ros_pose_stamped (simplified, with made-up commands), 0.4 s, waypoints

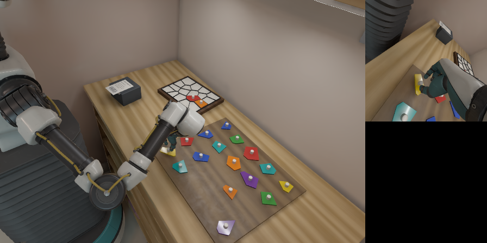R 427 -351 49, 0 0 -100, 4 100 0, 11, tips 15 28 125, 15 65 126, 6 44 74, -10 40 66, -21 39 60. Base. Camera 42 -864 772, 48 55 -68, 78 -63 4
pose: {position: {x: 0.4271, y: -0.3514, z: 0.0486}, orientation: {x: -0.021, y: -1.000, z: 0.000, w: 0.000}}
gripper: {position: 0.0114}
thumb: {thumb_x: 0.0150, thumb_y: 0.0282, thumb_z: 0.1250}
index: {index_x: 0.0150, index_y: 0.0652, index_z: 0.1256}
middle: {middle_x: 0.0061, middle_y: 0.0439, middle_z: 0.0743}
ring: {ring_x: -0.0097, ring_y: 0.0400, ring_z: 0.0659}
little: {little_x: -0.0211, little_y: 0.0392, little_z: 0.0595}
base: {forward: 0.0000, left: 0.0000, turn_left: 0.000}

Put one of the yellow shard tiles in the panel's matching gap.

pose: {position: {x: 0.4274, y: -0.3515, z: 0.0316}, orientation: {x: -0.021, y: -1.000, z: 0.000, w: 0.000}}
gripper: {position: 0.0023}
thumb: {thumb_x: 0.0150, thumb_y: 0.0352, thumb_z: 0.1250}
index: {index_x: 0.0160, index_y: 0.0592, index_z: 0.1257}
middle: {middle_x: 0.0060, middle_y: 0.0440, middle_z: 0.0746}
ring: {ring_x: -0.0098, ring_y: 0.0400, ring_z: 0.0655}
little: {little_x: -0.0211, little_y: 0.0394, little_z: 0.0600}
base: {forward: -0.0001, left: 0.0000, turn_left: 0.000}
